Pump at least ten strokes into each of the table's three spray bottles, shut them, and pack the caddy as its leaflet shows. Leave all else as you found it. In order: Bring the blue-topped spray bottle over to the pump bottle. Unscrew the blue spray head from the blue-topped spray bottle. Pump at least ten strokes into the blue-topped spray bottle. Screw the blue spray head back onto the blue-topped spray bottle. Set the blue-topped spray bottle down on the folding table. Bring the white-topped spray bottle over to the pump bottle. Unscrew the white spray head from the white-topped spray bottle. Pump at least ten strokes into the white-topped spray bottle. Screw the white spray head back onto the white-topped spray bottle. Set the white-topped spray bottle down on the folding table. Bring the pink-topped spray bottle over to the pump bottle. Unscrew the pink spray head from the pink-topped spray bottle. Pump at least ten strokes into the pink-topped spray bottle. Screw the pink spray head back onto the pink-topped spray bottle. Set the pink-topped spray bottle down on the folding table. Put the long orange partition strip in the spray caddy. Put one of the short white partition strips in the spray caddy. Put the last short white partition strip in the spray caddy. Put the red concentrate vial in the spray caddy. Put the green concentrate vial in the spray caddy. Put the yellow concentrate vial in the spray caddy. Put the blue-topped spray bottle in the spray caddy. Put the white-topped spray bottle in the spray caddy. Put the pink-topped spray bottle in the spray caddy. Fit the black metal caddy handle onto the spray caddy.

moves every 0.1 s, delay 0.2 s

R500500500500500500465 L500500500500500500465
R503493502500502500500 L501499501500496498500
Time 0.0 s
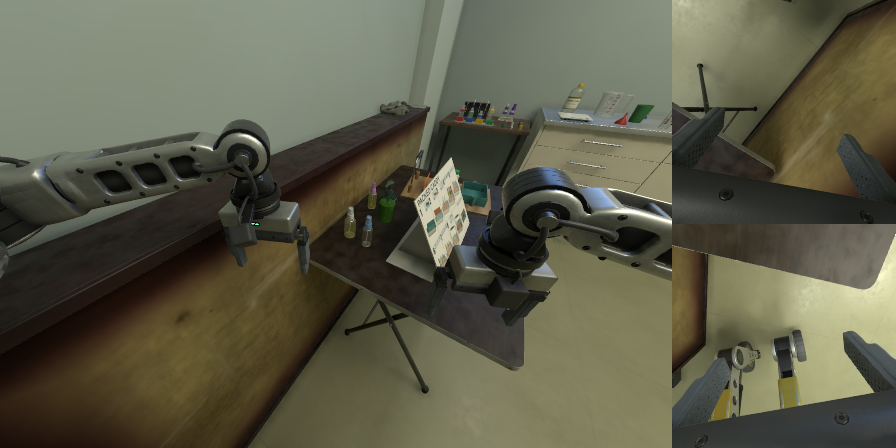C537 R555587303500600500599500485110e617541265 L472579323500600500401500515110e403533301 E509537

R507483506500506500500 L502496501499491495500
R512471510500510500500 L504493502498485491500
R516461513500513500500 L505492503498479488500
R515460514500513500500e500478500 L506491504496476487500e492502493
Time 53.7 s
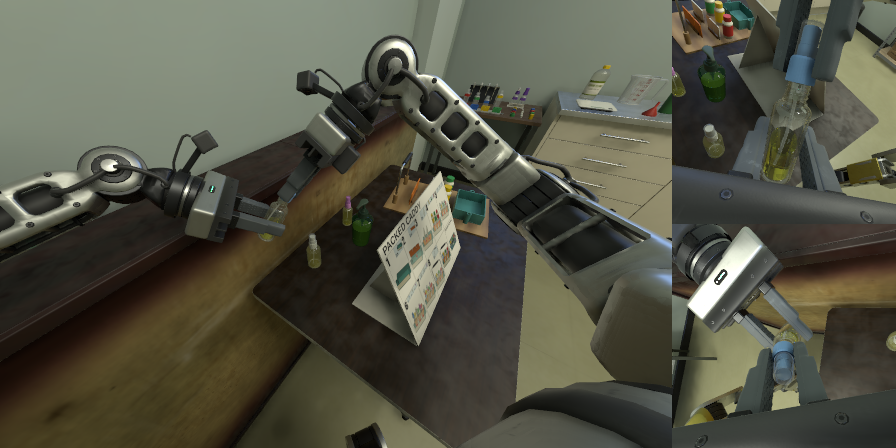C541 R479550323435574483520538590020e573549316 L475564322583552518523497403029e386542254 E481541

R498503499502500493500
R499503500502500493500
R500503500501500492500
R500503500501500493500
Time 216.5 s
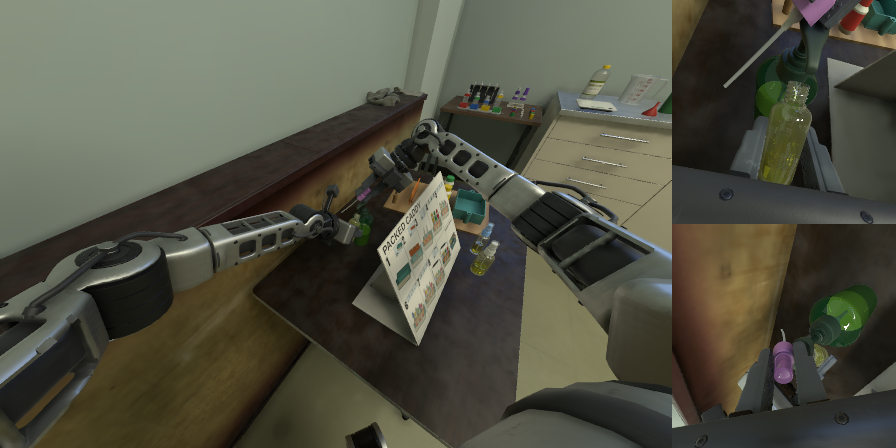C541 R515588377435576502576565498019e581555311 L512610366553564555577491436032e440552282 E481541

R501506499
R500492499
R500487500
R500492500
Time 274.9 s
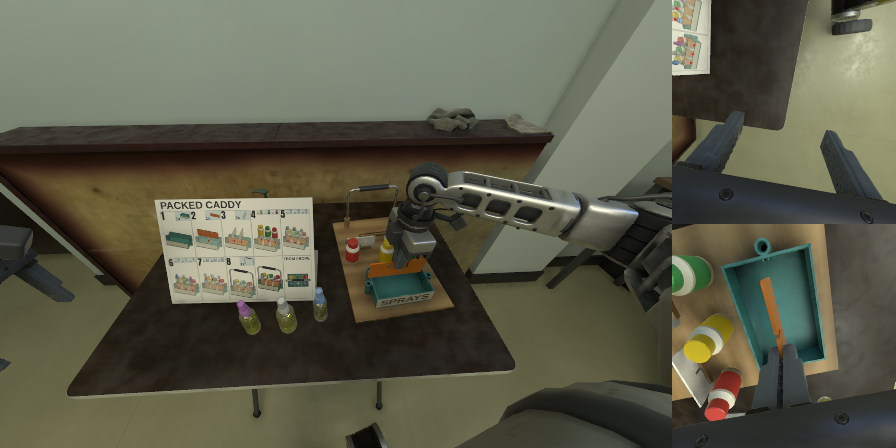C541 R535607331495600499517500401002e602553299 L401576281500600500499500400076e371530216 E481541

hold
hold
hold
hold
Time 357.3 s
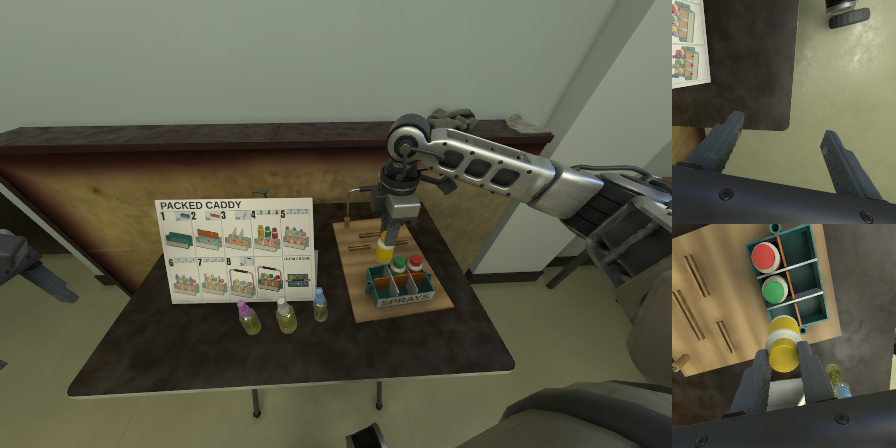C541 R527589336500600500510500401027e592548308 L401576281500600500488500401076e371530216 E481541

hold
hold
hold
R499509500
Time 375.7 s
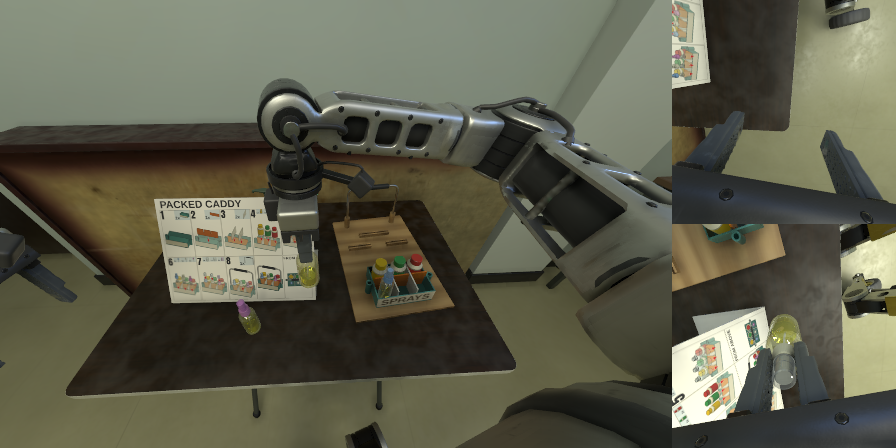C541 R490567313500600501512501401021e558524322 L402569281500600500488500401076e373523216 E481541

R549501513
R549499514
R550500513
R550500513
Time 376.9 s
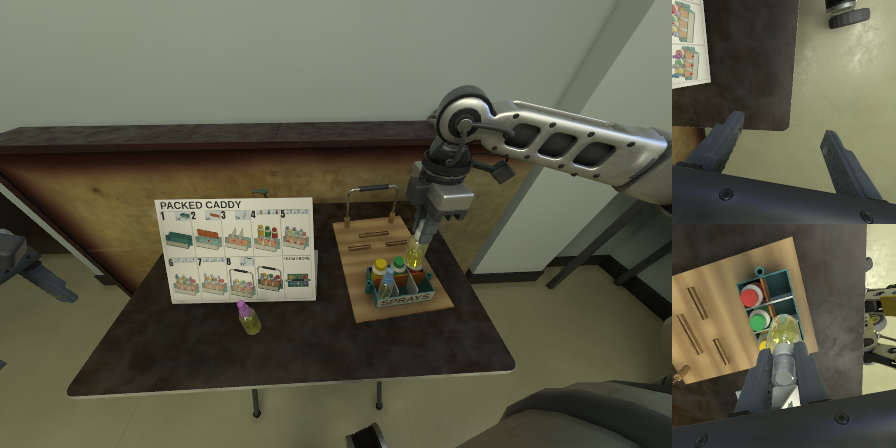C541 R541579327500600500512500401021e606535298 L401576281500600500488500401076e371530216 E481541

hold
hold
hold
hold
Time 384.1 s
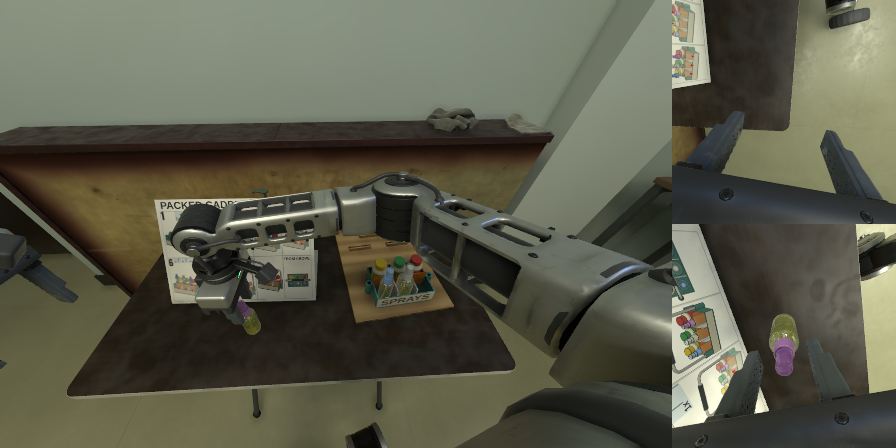C541 R451612306500600500502500400044e523552315 L401576281500600500488500401076e371530216 E481541

hold
hold
hold
R500500500501500500460
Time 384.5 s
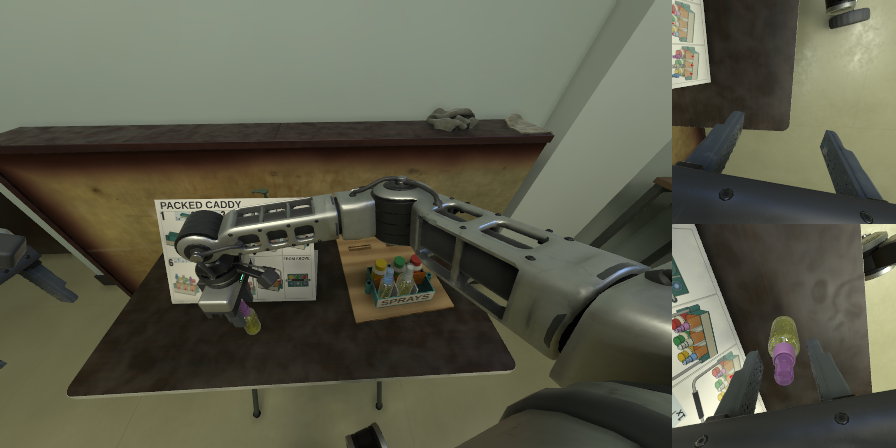C541 R451614306500600500502500400044e523553314 L401576281500600500488500401076e371530216 E481541

R500500500500500500460
R500500500500500500460
R500500500500500500490
R500500500500500500490
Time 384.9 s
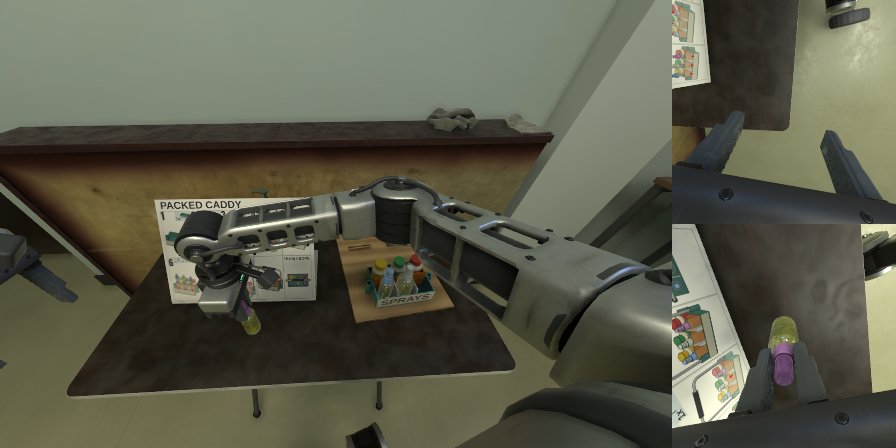C541 R451614306500600500502500400020e523553314 L401576281500600500488500401076e371530216 E481541

R500500500500500500490
hold
hold
hold
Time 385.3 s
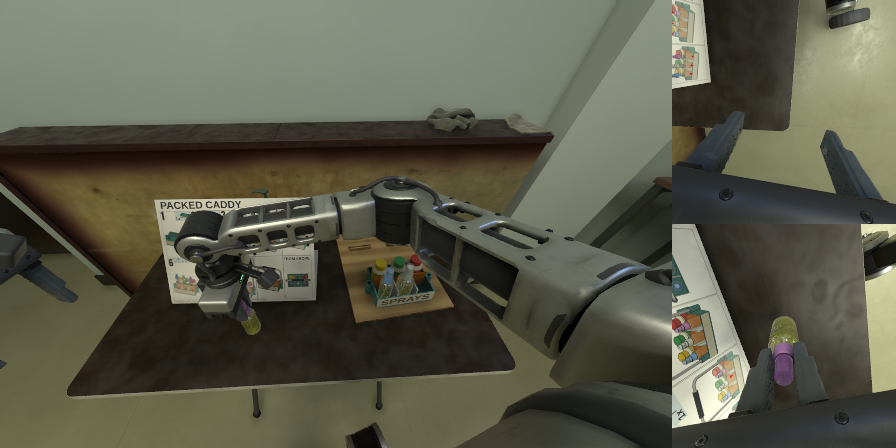C541 R451614306500600500502500400019e523553314 L401576281500600500488500401076e371530216 E481541

hold
hold
hold
hold
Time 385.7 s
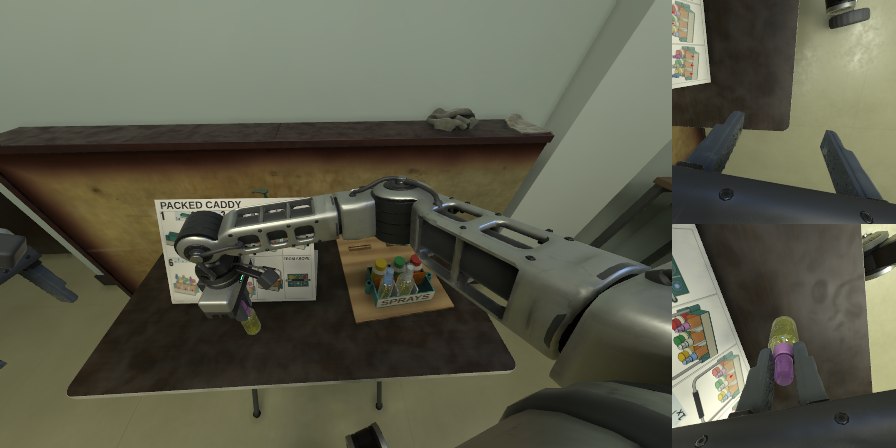C541 R451614306500600500502500400019e523553314 L401576281500600500488500401076e371530216 E481541

hold
R500488500
R501474500
R504462501
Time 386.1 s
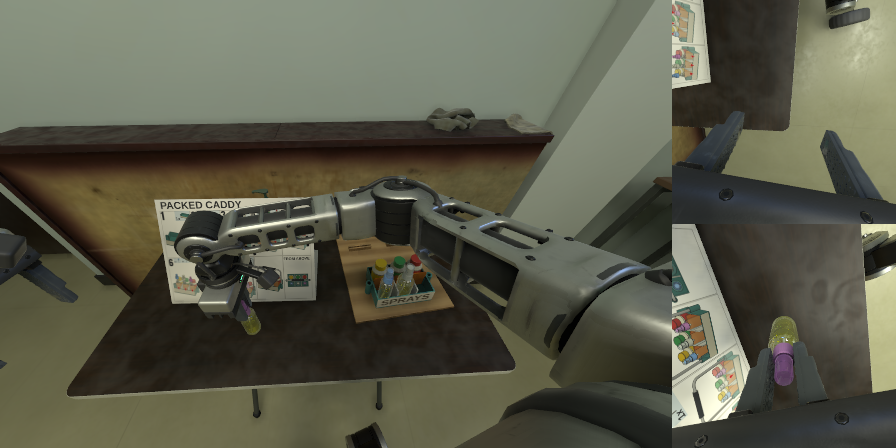C541 R452614306500600500502500400019e523553314 L401576281500600500488500401076e371530216 E481541

R509455503
R514452503
R516453503
R519454504
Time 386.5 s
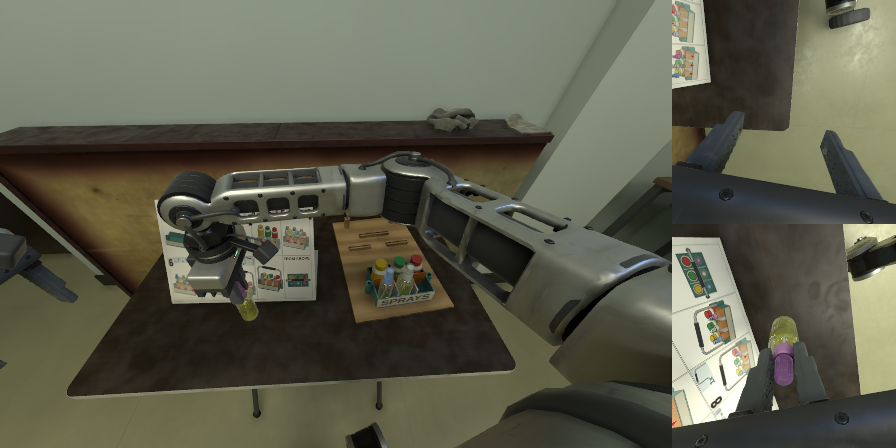C541 R454596307499600500502500400019e525546317 L401576281500600500488500401076e372530216 E481541

R523457505e519474507
R531466507e529473507
R540477509
R546488510
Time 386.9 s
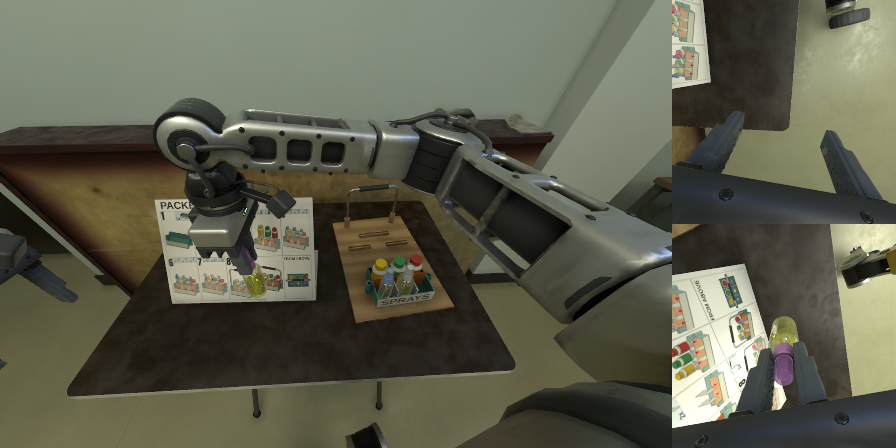C541 R464576309499600500502500400019e533535320 L401576281500600500488500401076e372530216 E481541

R549496510
R550500510
R549501511
R549501511
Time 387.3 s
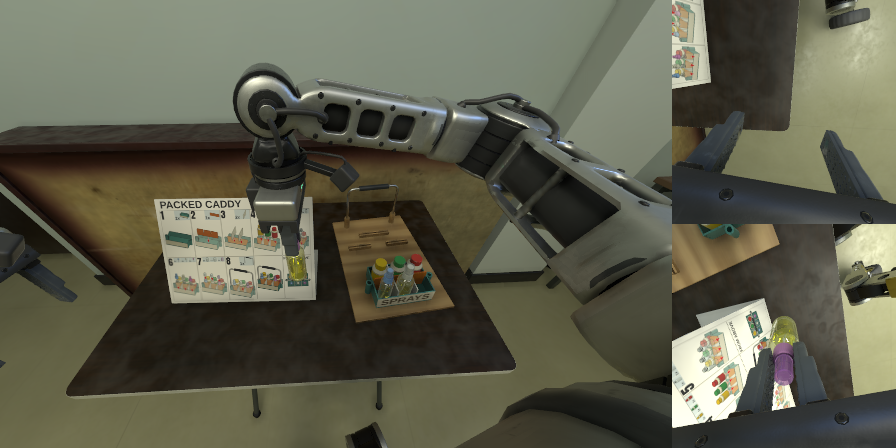C541 R484571313499600500502500400019e552531322 L401576281500600500488500401076e371530216 E481541

R549500511
R549500511
R549500510
R550500510
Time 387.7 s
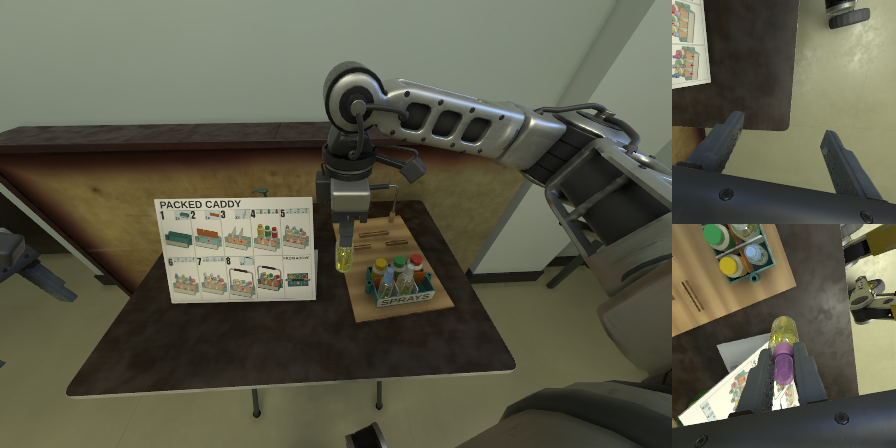C541 R506571318499600500502500400019e574532319 L401576281500600500488500401076e371530216 E481541

R550500511
R549500511e540498471
R548500511
R548503511
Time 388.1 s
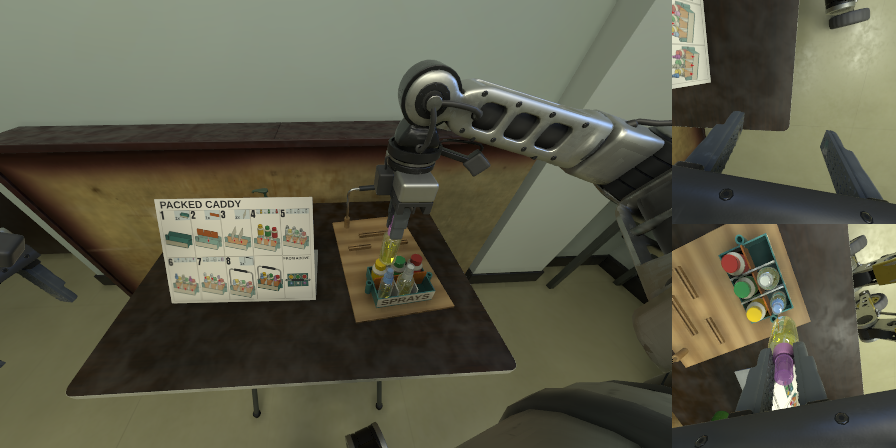C541 R528572323499600500502500400019e594534308 L401576281500600500488500401076e371530216 E481541

R547508510
R535513507
R522516505
R510511502
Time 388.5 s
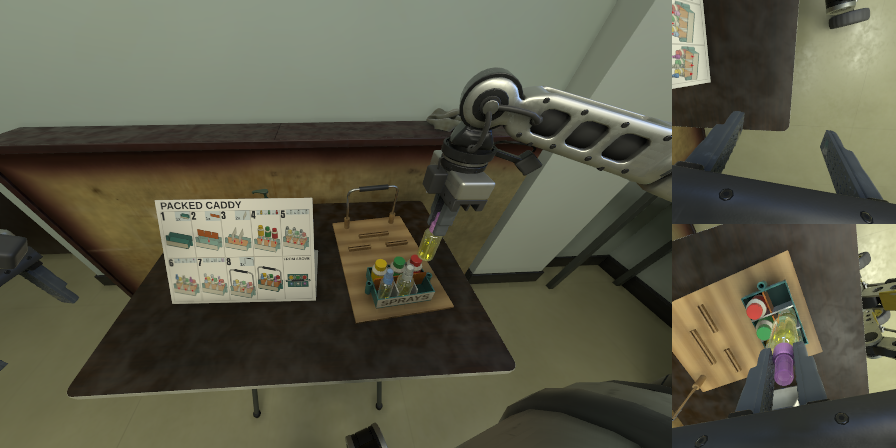C541 R549575327499600500502500400019e609534294 L401576281500600500488500401076e371530216 E481541

hold
R500500500
hold
hold
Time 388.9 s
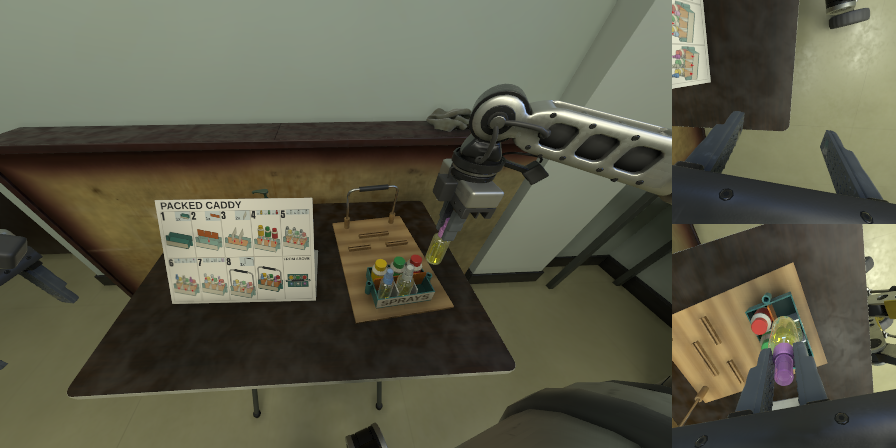C541 R552578328500600500502500400019e613535290 L401576281500600500488500401076e371530216 E481541

hold
hold
hold
hold
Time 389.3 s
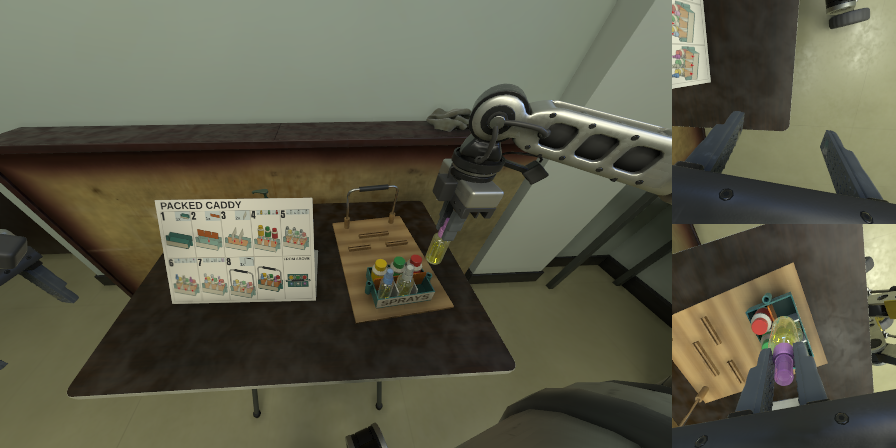C541 R552578328500600500502500400019e613535290 L401576281500600500488500401076e371530216 E481541

hold
hold
hold
hold
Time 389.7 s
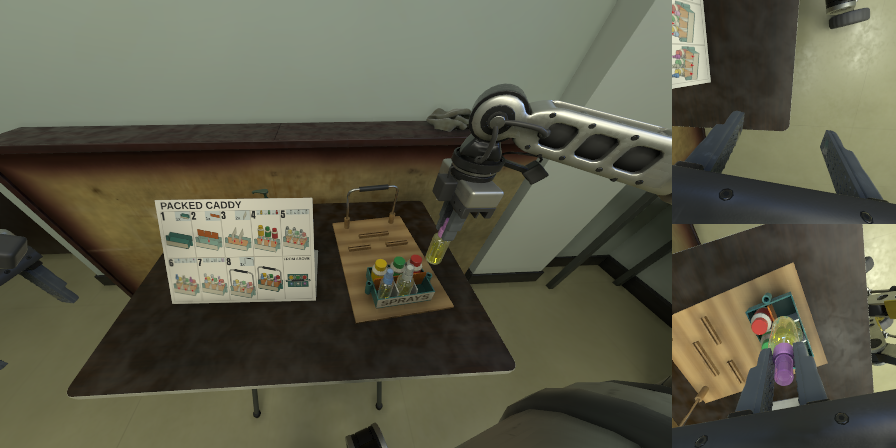C541 R552578328500600500502500400019e613535290 L401576281500600500488500401076e371530216 E481541

hold
hold
hold
hold
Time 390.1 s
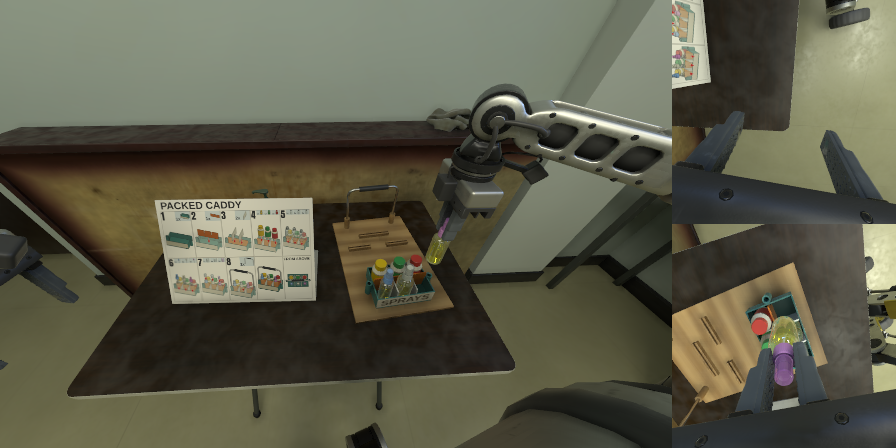C541 R552578328500600500502500400019e613535290 L401576281500600500488500401076e371530216 E481541

hold
hold
hold
hold
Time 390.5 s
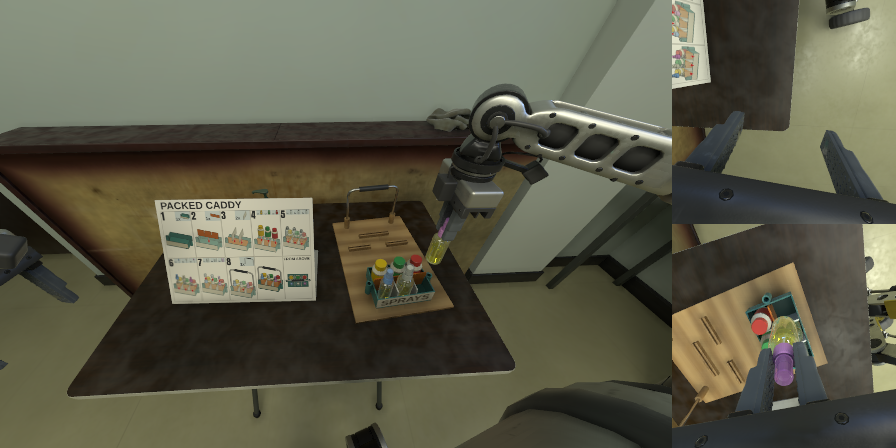C541 R552578328500600500502500400019e613535290 L401576281500600500488500401076e371530216 E481541

hold
hold
hold
hold
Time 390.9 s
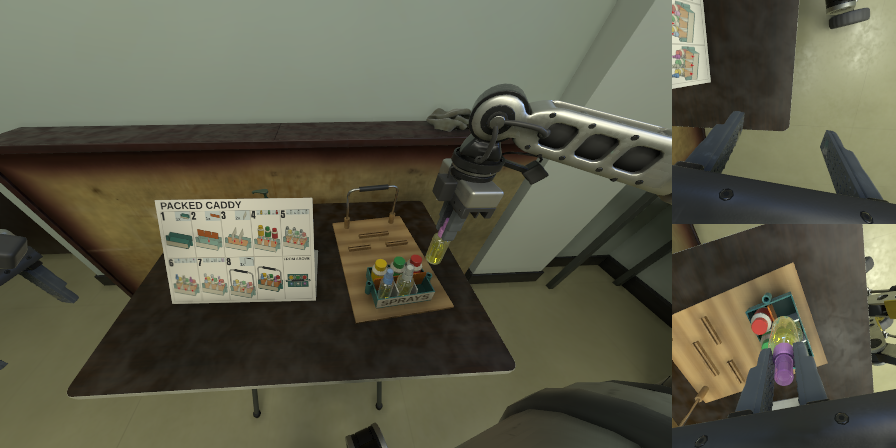C541 R552578328500600500502500400019e613535290 L401576281500600500488500401076e371530216 E481541

hold
hold
R499509500
R499519500
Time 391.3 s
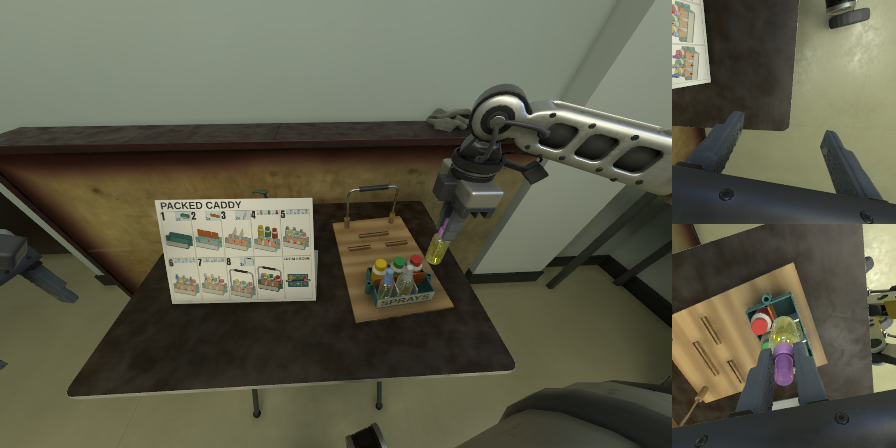C541 R552578328500600500502500400019e613535290 L401576281500600500488500401076e371530216 E481541

R500529500
R500534500
R499534500
R499531500
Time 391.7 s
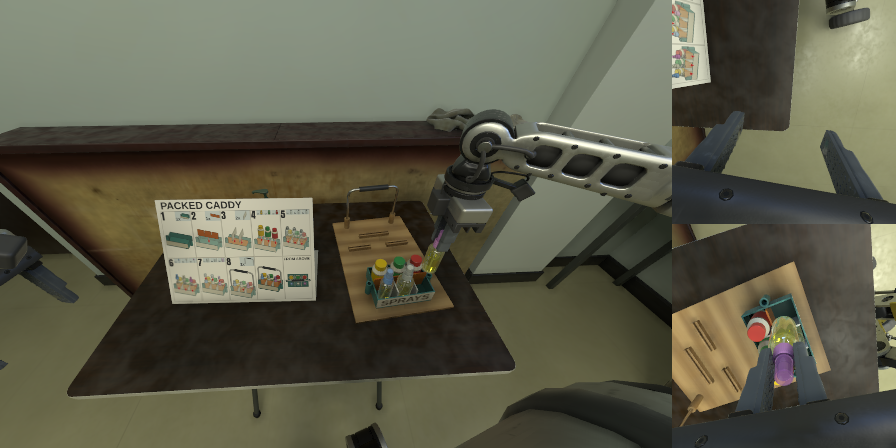C541 R552588328500600500502500400019e613536289 L401576281500600500488500401076e371530216 E481541

R500527500
R500524500
R500523500
R500522500
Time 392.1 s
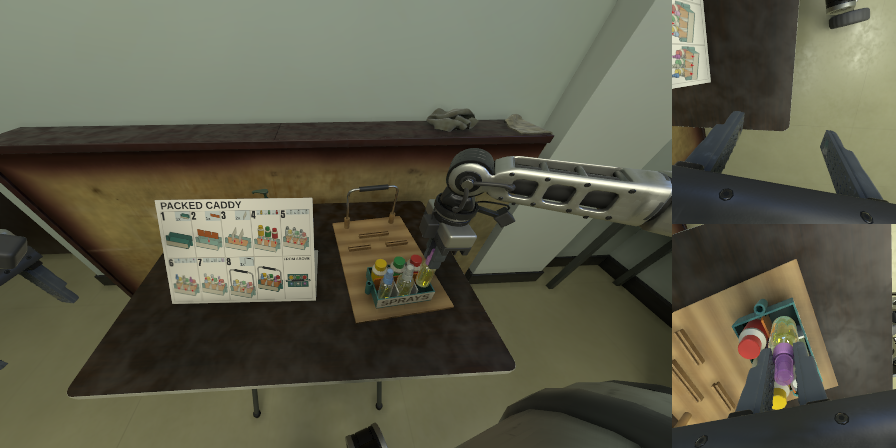C541 R552601328500600500502500400019e613539289 L401576281500600500488500401076e371530216 E481541

R500519500
R500514500
R500507500
hold
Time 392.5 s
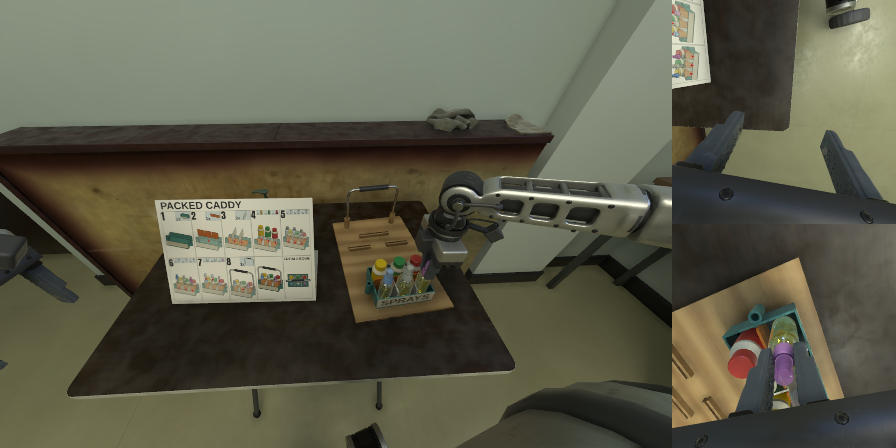C541 R552610328500600500502500400019e612541290 L401576281500600500488500401076e371530216 E481541

hold
hold
R500501500500500500515
hold
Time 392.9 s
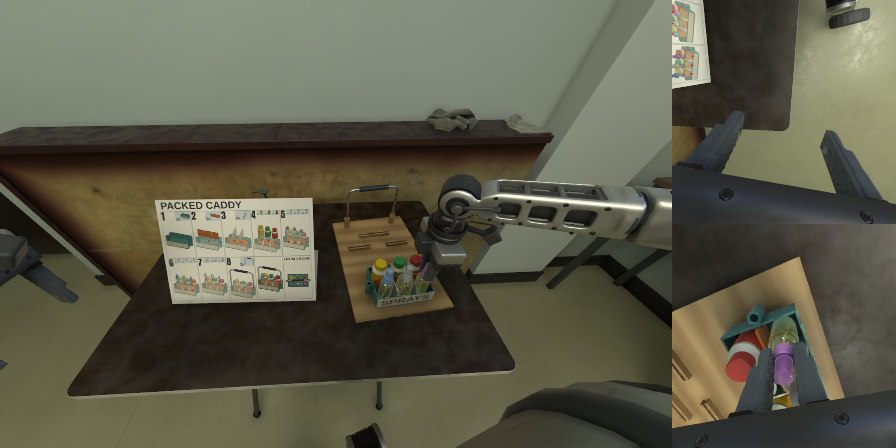C541 R552611328500600500502500400019e612542290 L401576281500600500488500401076e371530216 E481541

hold
hold
hold
hold
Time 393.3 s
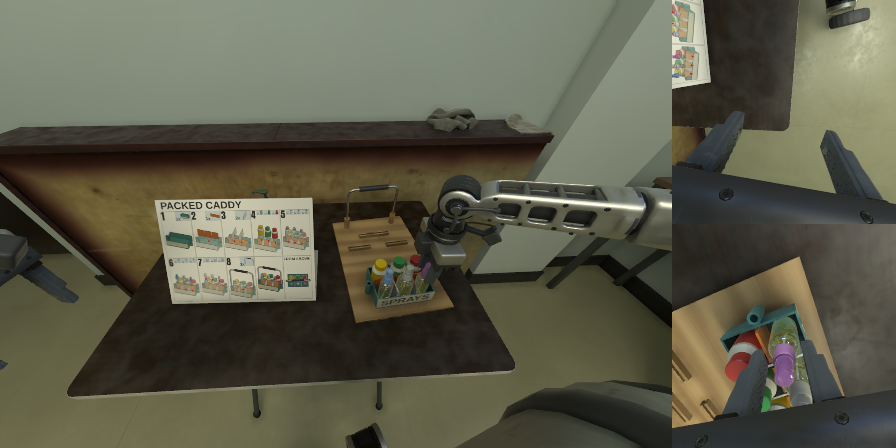C541 R552612328500600500502500400034e612542290 L401576281500600500488500401076e371530216 E481541

hold
hold
hold
hold
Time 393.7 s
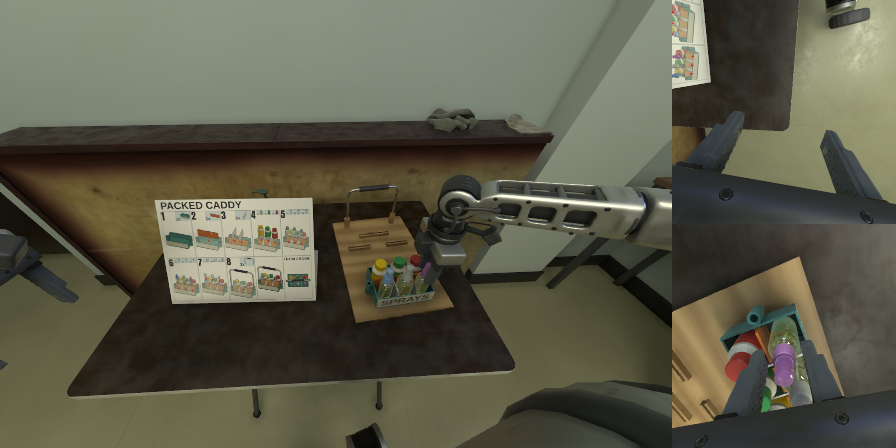C541 R552612328500600500502500400034e612542290 L401576281500600500488500401076e371530216 E481541

hold
hold
hold
hold
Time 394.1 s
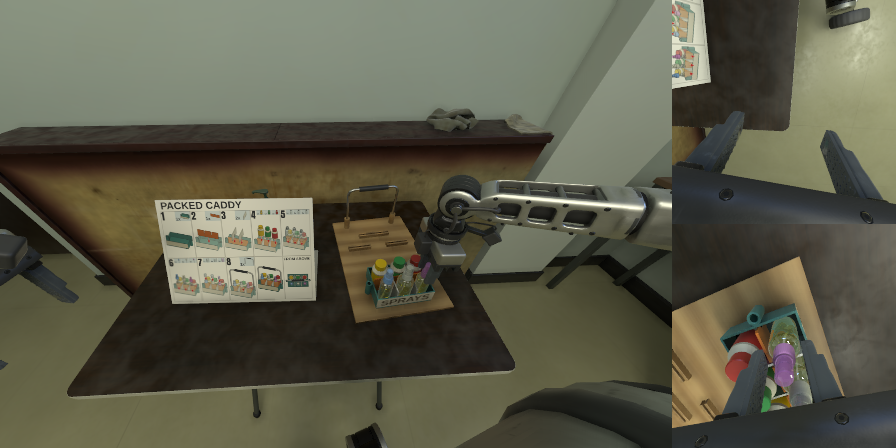C541 R552612328500600500502500400034e612542290 L401576281500600500488500401076e371530216 E481541

hold
R500487500
R500474501
R498464507501499501500
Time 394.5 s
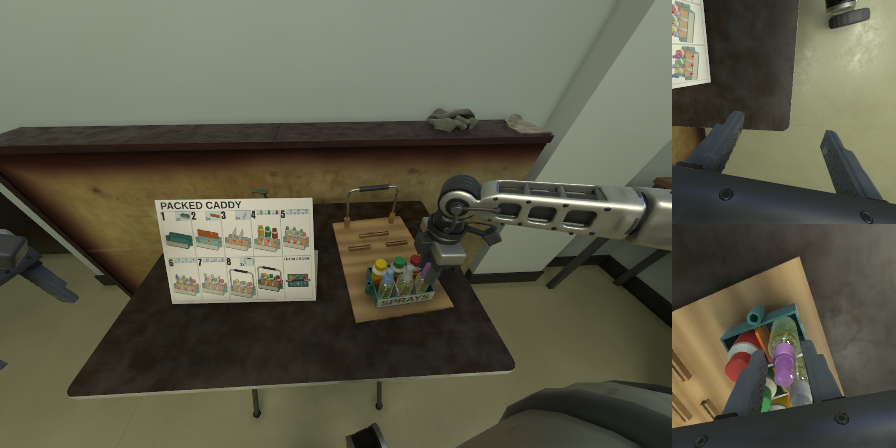C541 R552611328500600500502500400034e612542290 L401576281500600500488500401076e371530216 E481541

R495461516501498502500
R490471531502497504500e490493515
R485485544503496506500e484498521
R483492551504496506500
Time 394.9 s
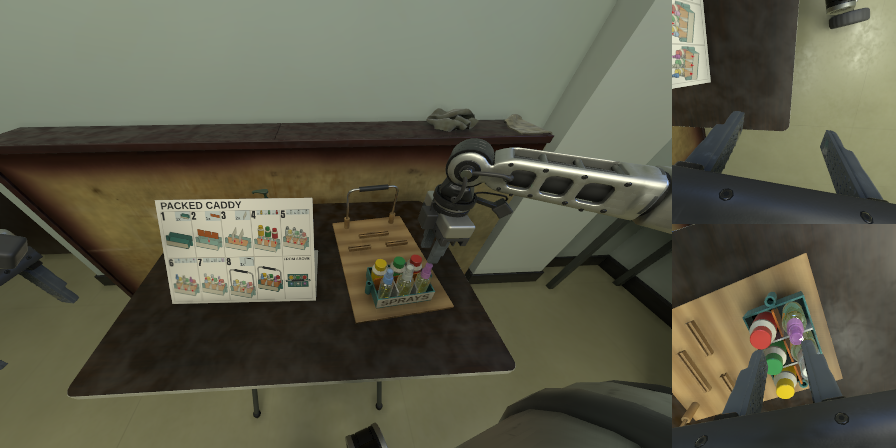C541 R550595333497600502504502400034e612539291 L401576281500600500488500401076e371530216 E481541

R483494551504496506500
R483494551504496507500
R483494551505496507500
R484494551505496507500
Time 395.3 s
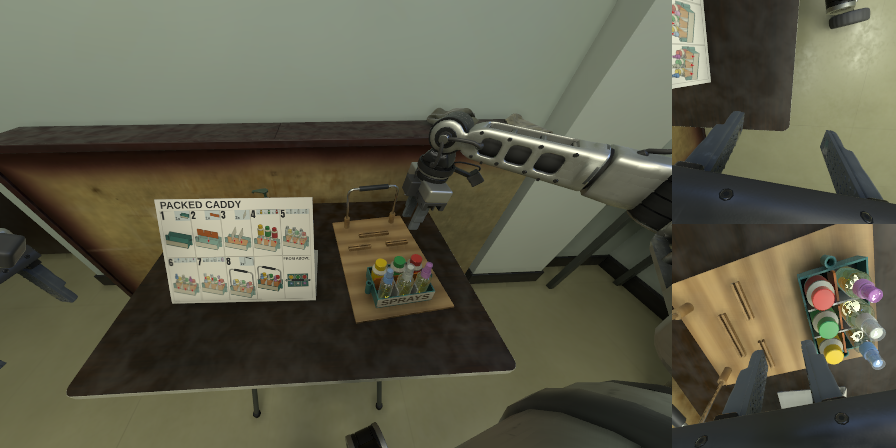C541 R543591355488599506509507401034e603539301 L401576281500600500488500401076e371530216 E481541

R483494551505495507500
R483494551506495506500
R484494550506496506500
R487495542505497505500
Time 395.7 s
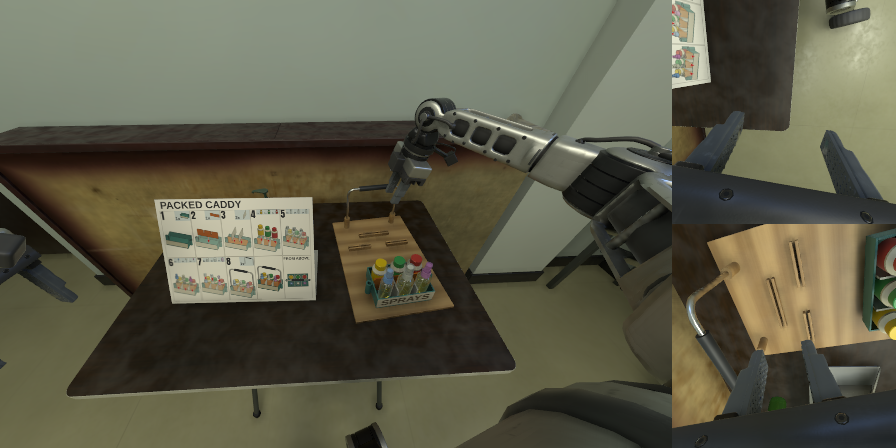C541 R536588377476597511515515402034e591540310 L401576281500600500488500401076e371530216 E481541

R490497530504498504500
R495498517
hold
hold
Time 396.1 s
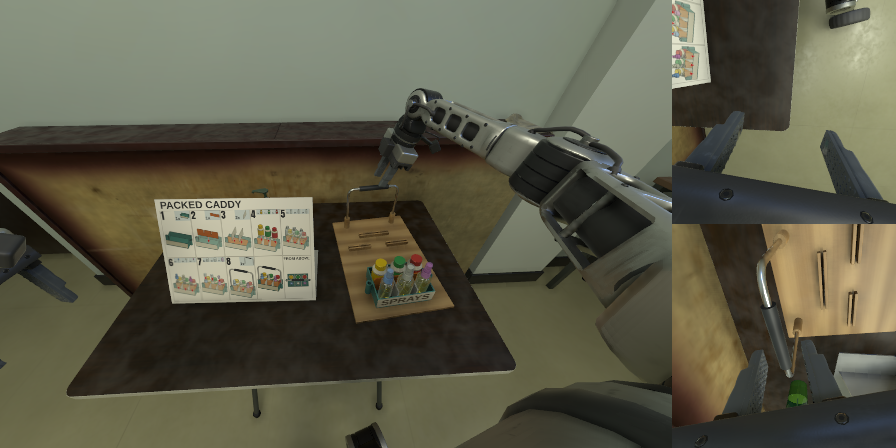C541 R530586393469594515518521404034e576540318 L401576281500600500488500401076e372530216 E481541

R500501500
hold
hold
hold
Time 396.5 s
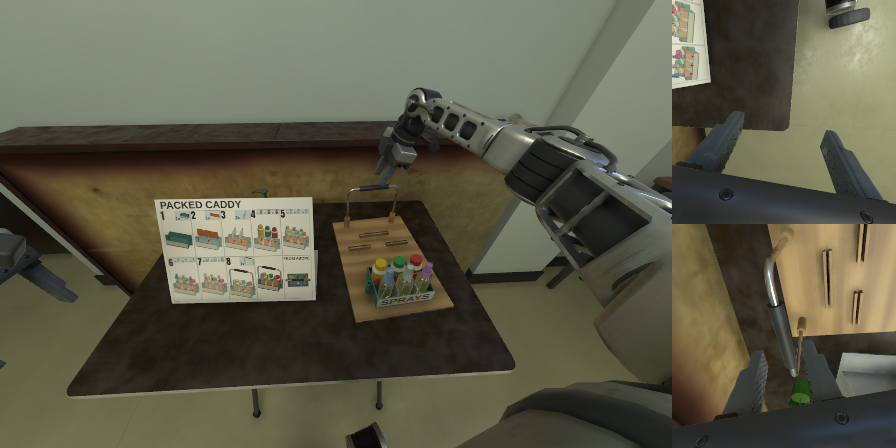C541 R530586394469594516518522404034e574540318 L401576281500600500488500401076e371530216 E481541

hold
hold
hold
hold
